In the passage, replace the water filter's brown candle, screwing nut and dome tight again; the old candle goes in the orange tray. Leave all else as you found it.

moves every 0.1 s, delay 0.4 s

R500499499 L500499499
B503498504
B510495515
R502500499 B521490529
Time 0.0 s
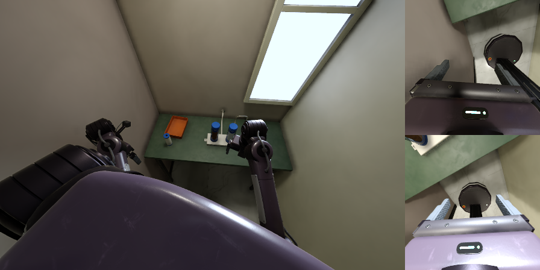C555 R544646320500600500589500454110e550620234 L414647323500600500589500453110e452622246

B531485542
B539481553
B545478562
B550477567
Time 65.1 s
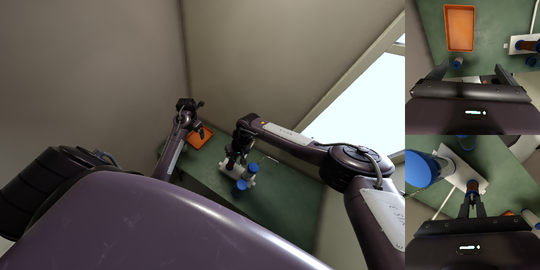C555 R543672330501600500403501477014e581570276 L490652363511599511571500429110e457623273

R500499498500446500500e490482507
R500498498500446500500
R501498498500445500500
R501499498500445500500
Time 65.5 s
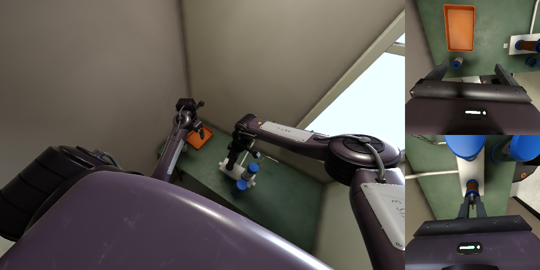C555 R543672330500600500452500412014e580564278 L490652363511599511571500429110e457623273

R500499498500450500500
R500497499500469500500
R500495499500489500500
R501496498
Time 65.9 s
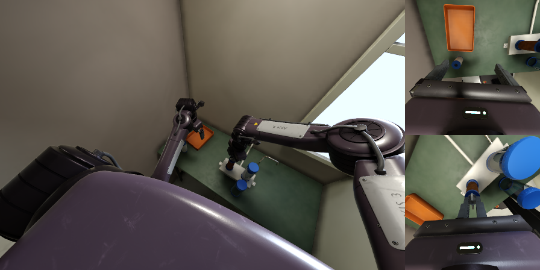C555 R543672330500600500533500406014e576555281 L490652363511599511571500429110e457623273

hold
hold
hold
R500491499500504500500
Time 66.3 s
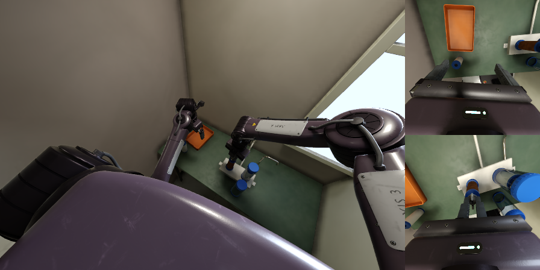C555 R543671330500600500567500425014e573550282 L490652363511599511571500429110e457623273

R500482499500507500500
R504475499500511500500
R508470500500514500500 L502500497500500500460
R519472504500514500500 L508502493501499499460
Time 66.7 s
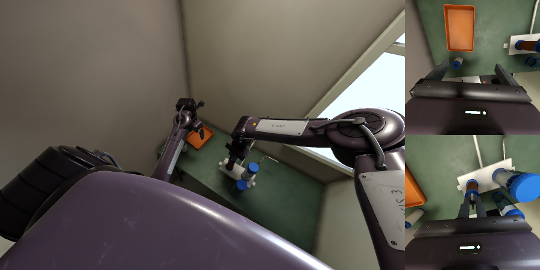C555 R543671330500600500566500425014e573550282 L490652363511599511571500429110e457623273

R530476508500513500500 L516505487503498497460
R539477511500513501500 L528509477505496495500
R544476512500514501500 L539512469507494494500
R544476511500514500500 L545514465508494494465
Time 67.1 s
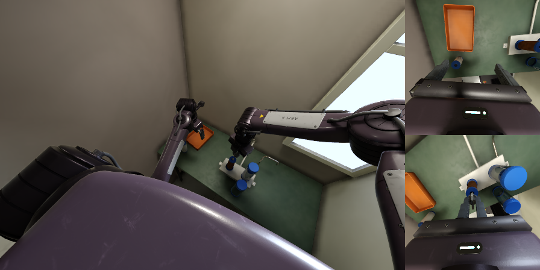C555 R546659331500600500551500414014e577544281 L491652362511599511571500429110e457623273

R540478510500513499500 L546515464509494493500
R529484509500509499500 L546515463509493492500
R518490505500506500500 L545515464509493493500
R508495502 L545515465509494493500e486499509
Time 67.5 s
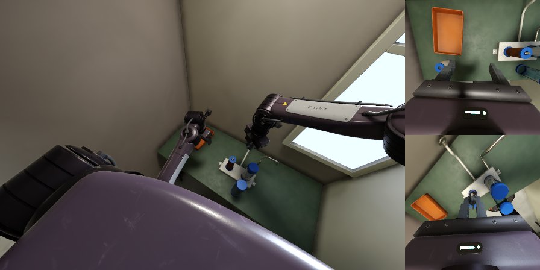C555 R563649336499600500532500405014e585539277 L504657352517596520576500435074e455623263

L543514466509495494500e498499511
L534511471507496495500e506500509
L524507479505497496500
L515503487503498498500
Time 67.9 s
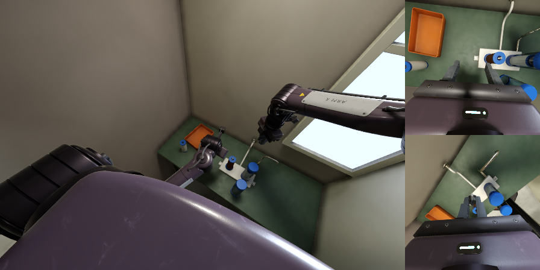C555 R574643340500600500520500402014e588536275 L524664336524590535582501443061e444623259

L508501493
hold
L500500499500500499500
L499499499
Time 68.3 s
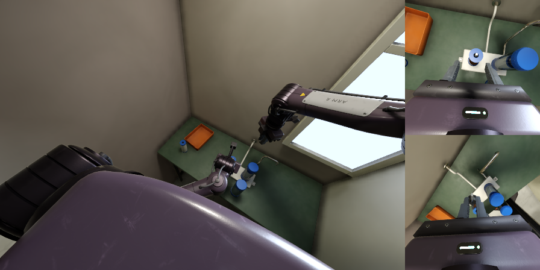C555 R574643340500600500520500402014e588536275 L538669325528585546585500448061e444623262

hold
hold
hold
hold
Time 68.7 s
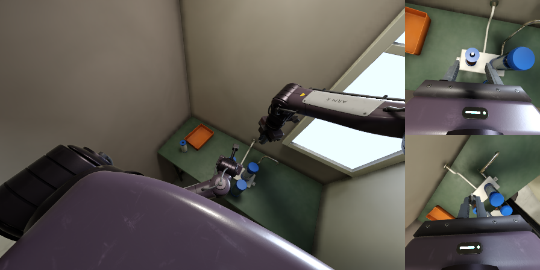C555 R575643340500600500520500402014e588536275 L539670324528584546586500449061e445623263

R499499500 L499499498
hold
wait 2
L502508504
L506518510
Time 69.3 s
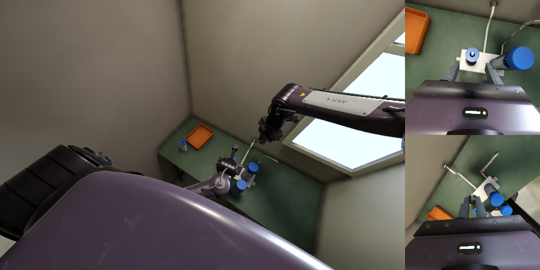C555 R574643340500600500520500402014e588536275 L539670324528584546586500449061e445623262

L509528515
L511534519
L510530516
L507521512
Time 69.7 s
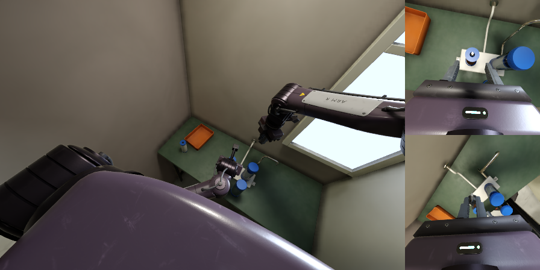C555 R574643340500600500520500402014e588536275 L539671325528584546586500449061e446623262

R499499498 L503511506
hold
hold
L498499499500500500473
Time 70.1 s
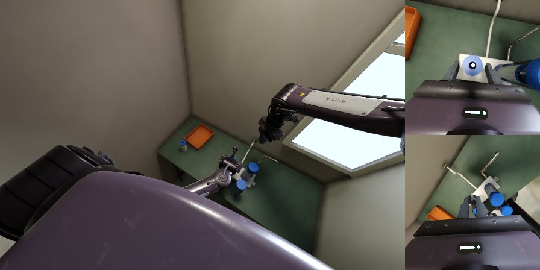C555 R574643340500600500520500402014e588536275 L544685332528584546586500449061e453623262

hold
hold
hold
L500499499
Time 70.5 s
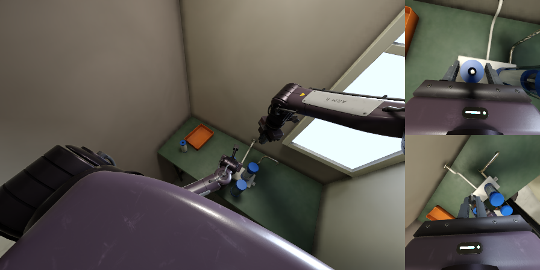C555 R574643340500600500520500402014e588536275 L545687334528584546586500449061e455623262

hold
hold
hold
L500498499
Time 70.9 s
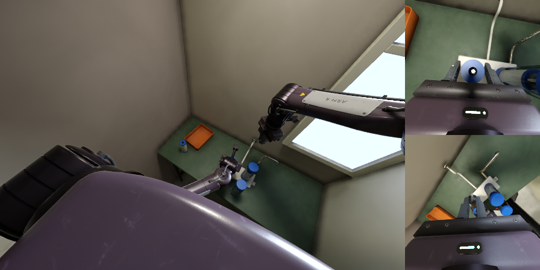C555 R574643340500600500520500402014e588536275 L545688334528584546586500449049e455623262

L500490499
L500478499
L500462499
L500450499
L500444499
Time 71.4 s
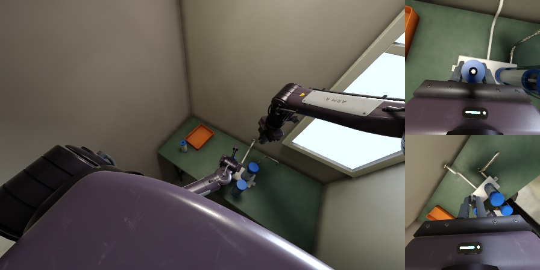C555 R574643340500600500520500402014e588536275 L545688334528584546586500449038e455623262

L500446499
L500457499
L500471499
L500484499
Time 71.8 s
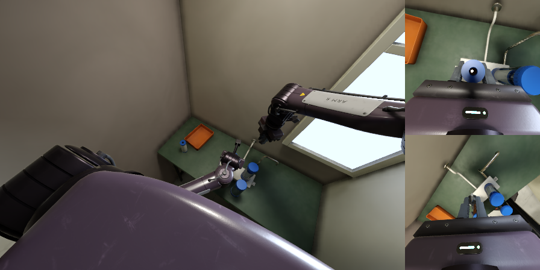C555 R574643340500600500520500402014e588536275 L544673334528584546586500449038e453623265

hold
hold
hold
L493498505501498500500
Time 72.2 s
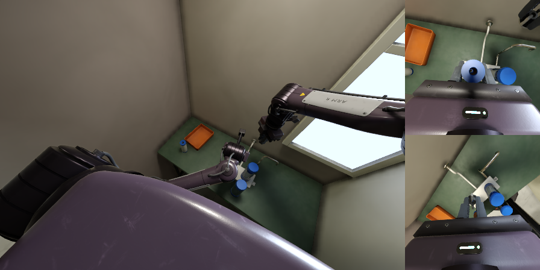C555 R574643340500600500520500402014e588536275 L545656334528584546586500449038e452622275

L486498514501495500500
L475500525500492500500
L465505533500489500500
L461512537500488500500
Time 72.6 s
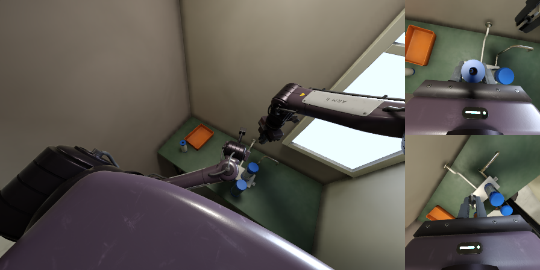C555 R574643340500600500520500402014e588536275 L545654334528584546586500449038e452622277

L460519537500487500500
L461523537501487500500
L462524536501487500500
L462525536500487500500
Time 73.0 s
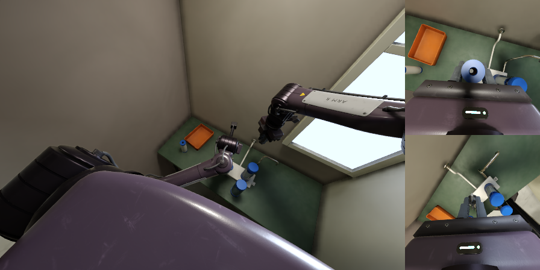C555 R574643340500600500520500402014e588536275 L535655344522584549591500459038e449622275

L462525537500488500500
L462525537501488500500
L462524536501487500500
L464523534500488500500
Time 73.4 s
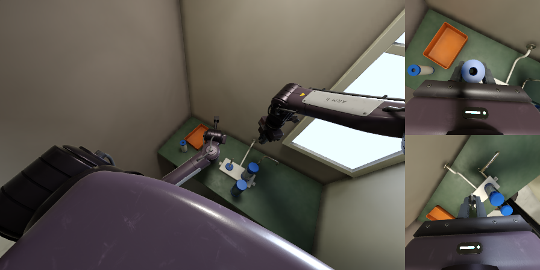C555 R574643340500600500520500402014e588536275 L518665362512584553597500478038e450623269

L467520532500489500500
L476514524501492500500
L485508515501495500500
L493502506
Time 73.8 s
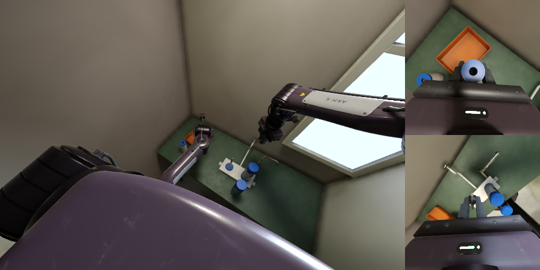C555 R574643340500600500520500402014e588536274 L501677379502584554600500497038e455623272

L498498501500499500500
hold
hold
hold
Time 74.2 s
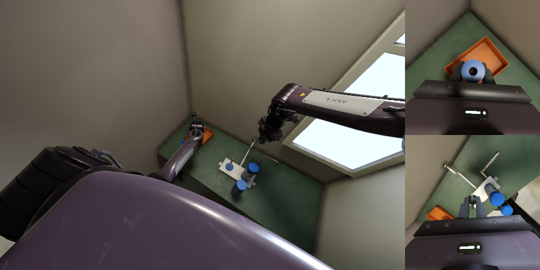C555 R574643340500600500520500402014e588536274 L491685389495584554600500509038e458621279

hold
hold
hold
hold
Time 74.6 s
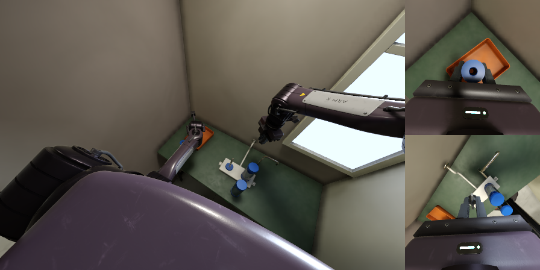C555 R574643340500600500520500402014e588536274 L489685391494584554599500510038e458621280

L501506498
L501515498
L501520498
L500521498
L500515498
L501508498500500500522
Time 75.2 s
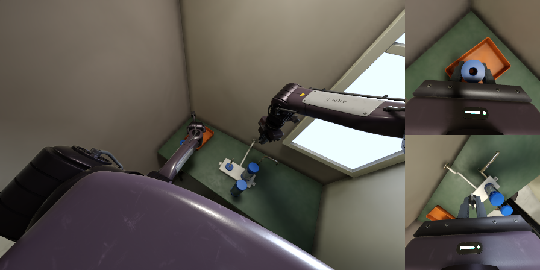C555 R574643340500600500520500402014e588536274 L490688391494584554599500510038e459621280

L500503498
hold
hold
hold
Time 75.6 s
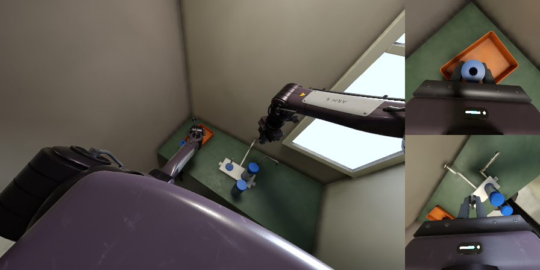C555 R574643340500600500520500402014e588536274 L490696390494584554599500510038e460620281

hold
hold
hold
L500498498
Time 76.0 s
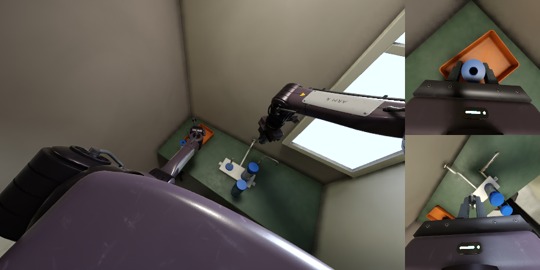C555 R574643340500600500520500402014e588536274 L490697390494584554599500510054e461620282

L501492495
L501485490
L502474482
L501465477
L498463473500501500500
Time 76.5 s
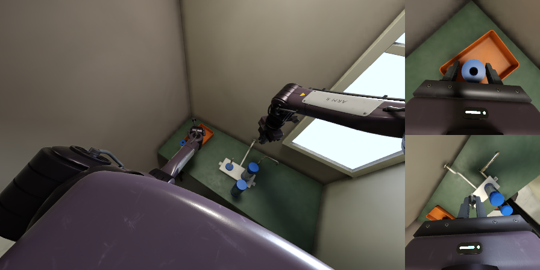C555 R574643340500600500520500402014e588536274 L490696390494584554599500510060e461620282

L491466471
L481473469499502500500
L472482467497503500500
L468495466497503500500
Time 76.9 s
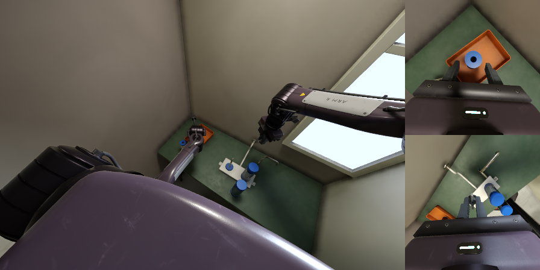C555 R574643340500600500520500402014e588536274 L490684382495584554599500510060e457622274

L469506468498503500500
L475510475498502500500
L483509482499501500500
L491507489499501500500
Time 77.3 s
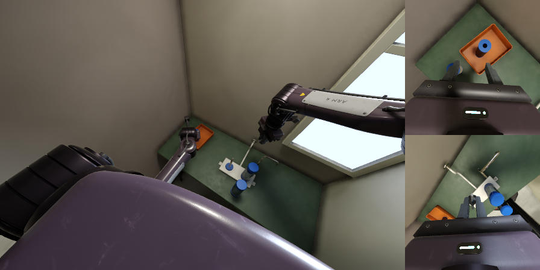C555 R574643340500600500520500402014e588536275 L481674369497586552600500506060e447623261

L495504494
hold
hold
hold
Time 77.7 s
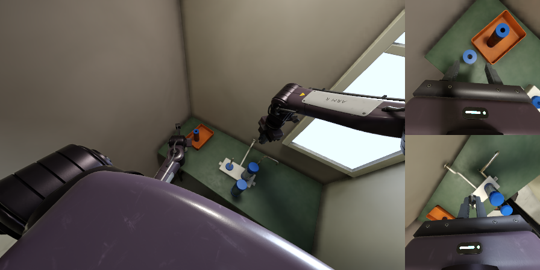C555 R575643340500600500520500402014e588536275 L472678360498587550600500504060e444622248

L500509503
L499519509
L499529516
L498535520
L499531517
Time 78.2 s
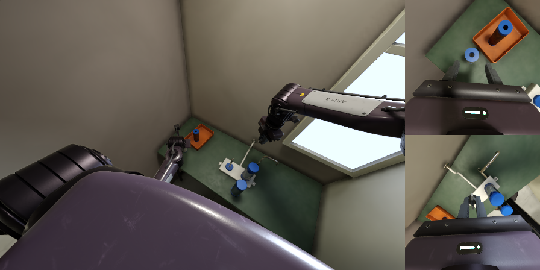C555 R574643340500600500520500402014e588536275 L470679358499587549600500503060e444621246

L499522511
L499511504
hold
hold
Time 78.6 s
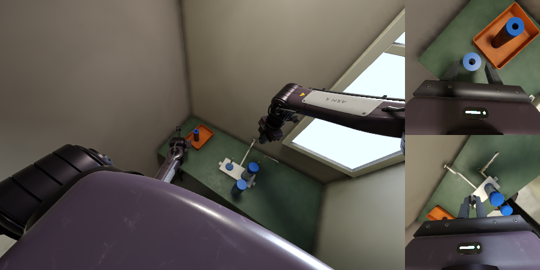C555 R575643340500600500520500402014e588536275 L470691365498587549600500503060e448623253

L500499499500500500473
hold
hold
hold
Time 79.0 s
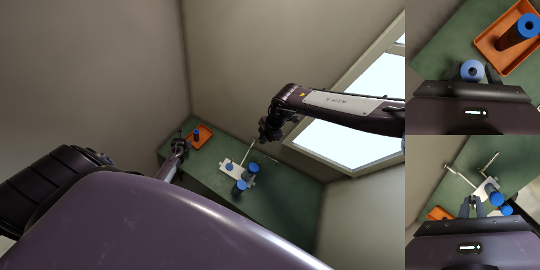C555 R574643340500600500520500402014e588536274 L470698368499587549600500503060e450623257

hold
hold
hold
hold
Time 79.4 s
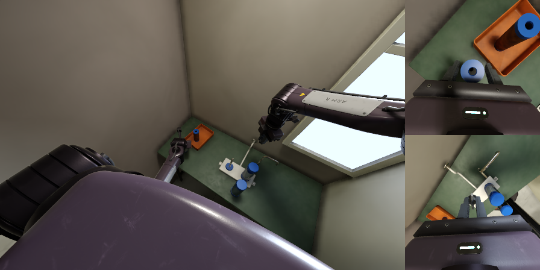C555 R574643340500600500520500402014e588536275 L470698369499587549600500503059e450623257

L500497499
L500492499
L500484499
L501474499
L500467498
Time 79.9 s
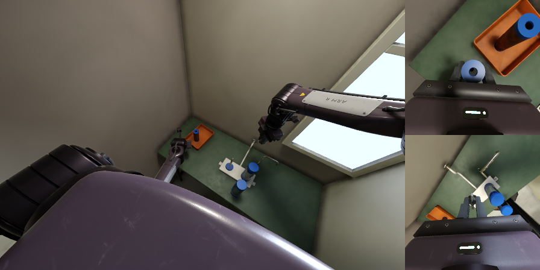C555 R574643340500600500520500402014e588536275 L470698369498587549600500503038e450623257

L500470498
L500480499
L500490500
hold
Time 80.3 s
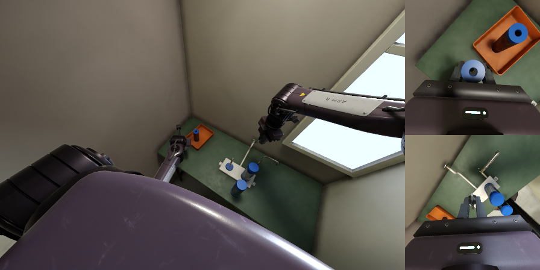C555 R574643340500600500520500402014e588536274 L470690368499587549600500503038e449623256

L500498499
hold
hold
hold
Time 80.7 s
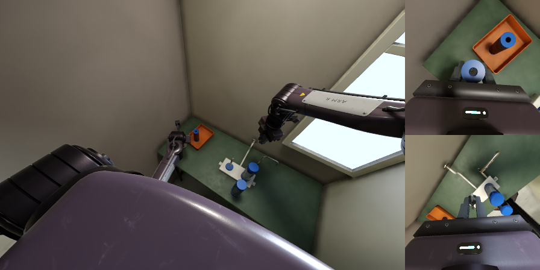C555 R575643340500600500520500402014e588536275 L470683369499587549600500503038e447623255

L500499498
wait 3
L507493495501502500500
L515486492501504500500
L525476488500506500500
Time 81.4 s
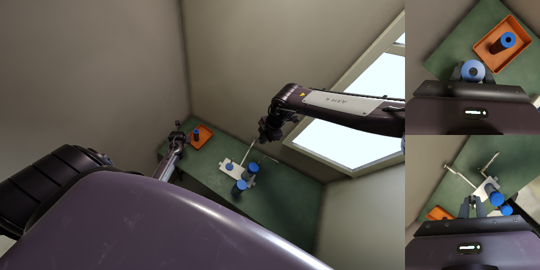C555 R574643340500600500520500402014e588536275 L470683368499587549600500503038e447623254

L535468484500509500500
L543466480500511500500
L546468479500512500500
L549471478500513500500
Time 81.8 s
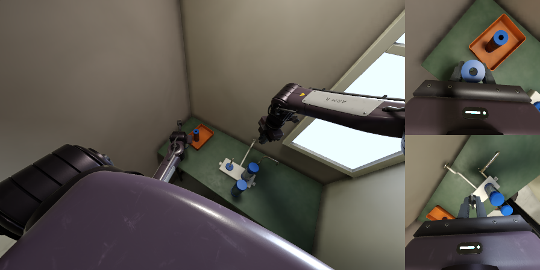C555 R574643340500600500520500402014e588536274 L473680367500587549600500500038e447623253

L551475477500513500500
L553480476500514500500
L554483475500514500500
L555485474500514500500
